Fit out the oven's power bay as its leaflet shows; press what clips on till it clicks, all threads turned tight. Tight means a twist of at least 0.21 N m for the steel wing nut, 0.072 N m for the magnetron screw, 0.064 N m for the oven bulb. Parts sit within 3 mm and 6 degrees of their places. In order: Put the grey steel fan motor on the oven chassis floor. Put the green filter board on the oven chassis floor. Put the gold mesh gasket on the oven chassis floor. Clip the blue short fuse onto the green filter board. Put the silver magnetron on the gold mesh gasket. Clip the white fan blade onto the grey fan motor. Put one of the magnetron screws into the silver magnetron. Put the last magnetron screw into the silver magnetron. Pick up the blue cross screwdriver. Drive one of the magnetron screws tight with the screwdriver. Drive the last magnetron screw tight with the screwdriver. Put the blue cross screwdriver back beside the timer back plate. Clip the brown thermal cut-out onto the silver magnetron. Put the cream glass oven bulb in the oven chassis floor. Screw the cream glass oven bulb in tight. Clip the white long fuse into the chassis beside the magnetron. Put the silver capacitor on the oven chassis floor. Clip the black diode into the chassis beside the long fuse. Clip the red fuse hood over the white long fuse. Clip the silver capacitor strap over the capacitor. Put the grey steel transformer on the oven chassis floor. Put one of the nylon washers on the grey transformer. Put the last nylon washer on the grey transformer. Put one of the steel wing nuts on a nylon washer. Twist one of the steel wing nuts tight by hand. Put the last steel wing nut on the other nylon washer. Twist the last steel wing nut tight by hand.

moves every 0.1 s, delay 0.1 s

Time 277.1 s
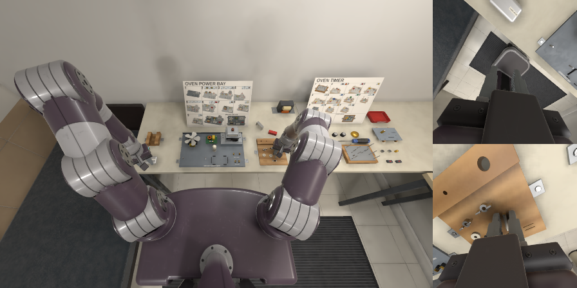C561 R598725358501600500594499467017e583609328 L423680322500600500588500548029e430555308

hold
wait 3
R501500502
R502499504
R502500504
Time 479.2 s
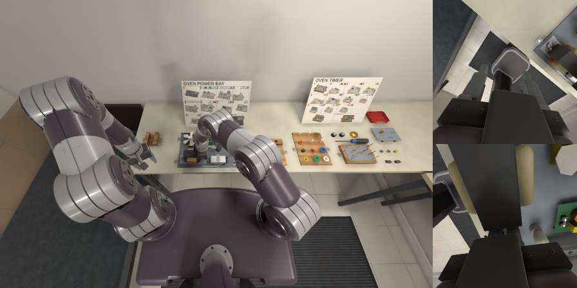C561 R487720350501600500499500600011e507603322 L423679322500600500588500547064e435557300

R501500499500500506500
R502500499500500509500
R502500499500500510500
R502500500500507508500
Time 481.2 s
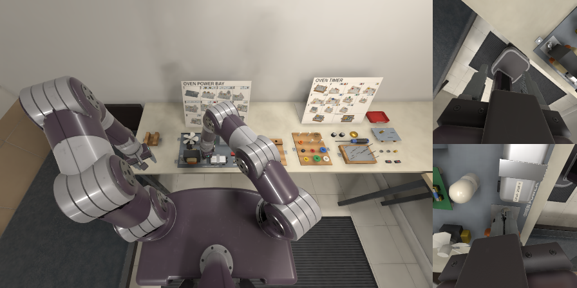C561 R487719350486599499522502402007e509600327 L423679322500600500588500547064e435557300

R500501499499515500500
R500500499500504501500
hold
hold
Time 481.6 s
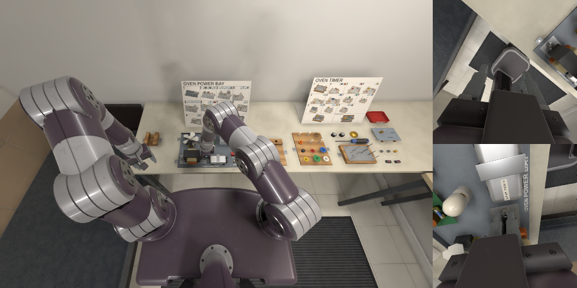C561 R487719350486599500501500400011e509600327 L423679322500600500588500547064e435557300

hold
hold
R501496500500497500500
R501492500501493500500
R500493499503484500500
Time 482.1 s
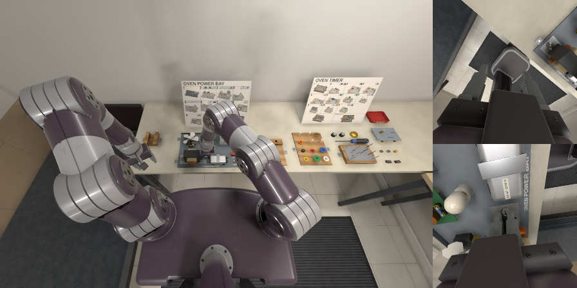C561 R487718350486599500504500400011e510599327 L423679322500600500588500547064e435557300

R500498498504474500500
R501500499505462500500
R502501500507452500500
R502501499508446500500
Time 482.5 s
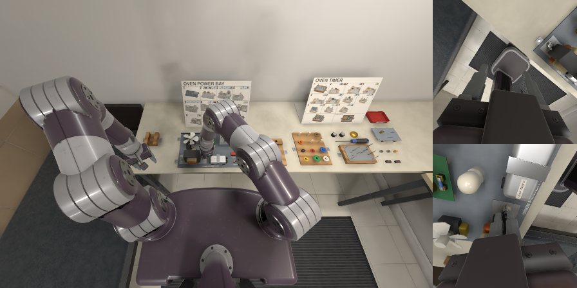C561 R487717350486599500557508418011e510598327 L423679322500600500588500547064e435557300

R501500499508446500500
R501501498508446500500
R501501498508446500500
R501501499508446500500e500498500 Le501499498
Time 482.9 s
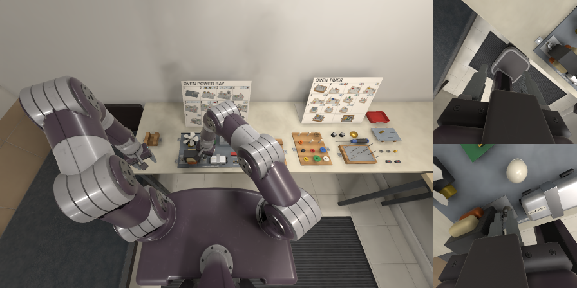C561 R487717350486599500596514477011e510598326 L423679322500600500588500547064e435557300

R500500500508446500500
R501501499508445500500
R501501499508446500500
R501501499508446500500
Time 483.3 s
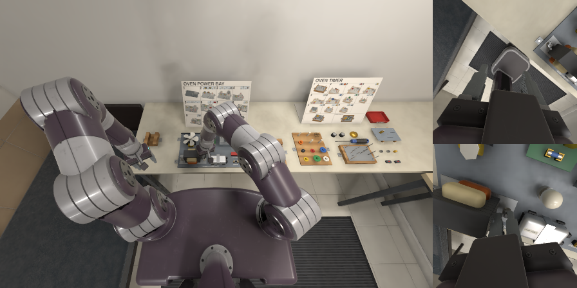C561 R487717350486599500582512556011e511599325 L423680322500600500588500547064e435558300

R501501499508446500500
R501501498508446500500
R501500499508447500500
R501500499507453500500
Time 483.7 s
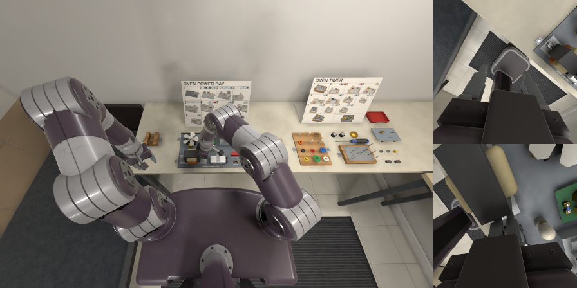C561 R487717350486599500515502599011e512600324 L423680322500600500588500547064e435558300

R501501499506464500500
R501503499503480500500
R501505499501493500500
R501506499
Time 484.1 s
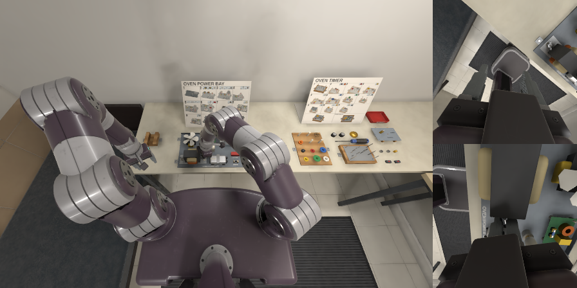C561 R487718350486599500471496596011e512601323 L423680322500600500588500547064e435558300

R501506499500503500500
R501504499498515500500
R501502499496530500500
R501501499494543500500
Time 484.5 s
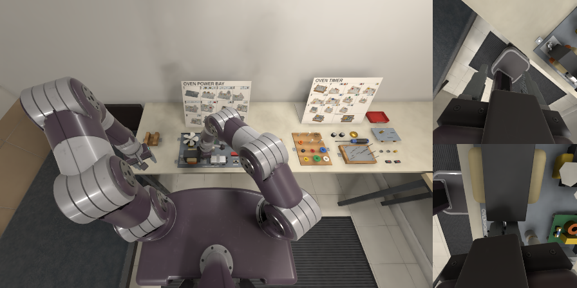C561 R487720350486599500485498599011e512602323 L423680322500600500588500547064e435558300

R501501499493551500500
R501501500492554500500
R501501500492555501500
R501500500492555501500
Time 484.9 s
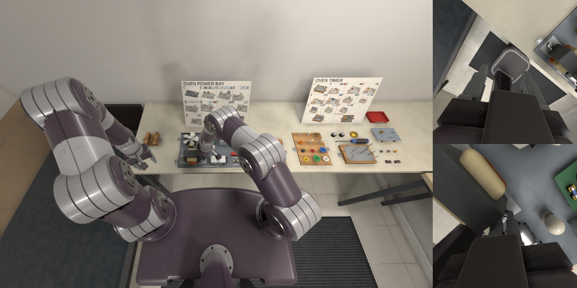C561 R487720350486599500558508581011e511602325 L423680322500600500588500547064e435558300

R501500500492555500500
R501501500492555500500
R501501499492555500500
R501501499492555500500
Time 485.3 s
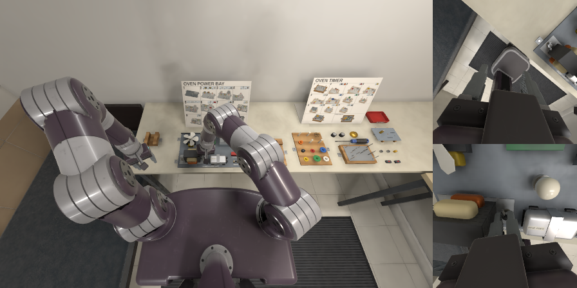C561 R487720350486599500598514510011e510601326 L423680322500600500588500547064e435558300

R501501499492555500500
R501501499492555500500
R501501499492555500500
R501501499492555500500
